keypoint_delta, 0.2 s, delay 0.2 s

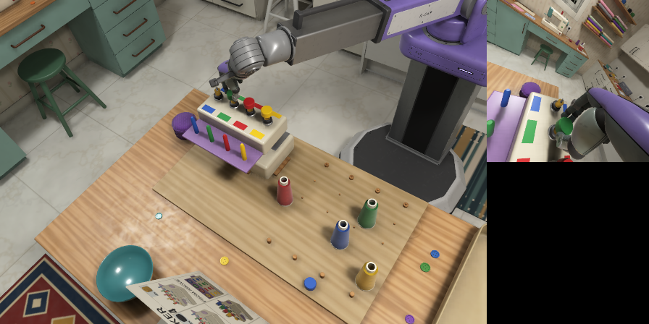R -123 780 796, -1 100 -1, -44 0 90, 24, tips 16 27 122, 24 65 123, 6 66 123, -8 28 66, -17 31 57. Base. Camera 1037, -9 81 58, 99 11 0

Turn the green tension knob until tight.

R499499499489500493517500510t500499500i500502500m500502500r500500501l500500501 B500500500
